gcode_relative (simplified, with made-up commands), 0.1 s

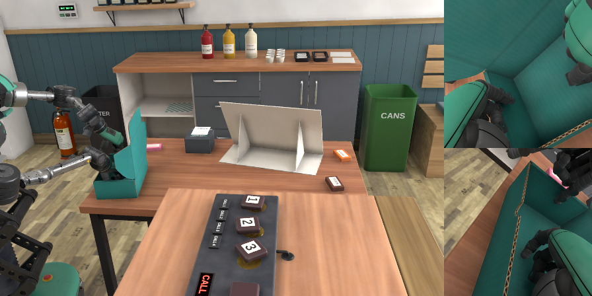R 502 -15 11, 2 1 -100, 29 96 1, 42, tips 15 11 117, 14 91 119, 6 43 74, -10 40 66, -21 39 60. L 497 130 75, -18 21 -96, -98 2 18, 72, tips 15 13 123, 15 -105 124, 6 -44 74, -9 -43 69, -21 -39 60. Base. Camera 828 -1432 814, 7 90 -43, 99 -10 -5

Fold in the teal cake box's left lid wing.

T1 G91 G1 X0.0 Y0.0 Z0.0 A0.0 B0.0 C0.0 S42.4
T1 M100 (thumb) 0.2 -0.7 -1.3
T2 G91 G1 X2.4 Y6.2 Z12.7 A-2.6 B1.0 C-1.2 S71.7
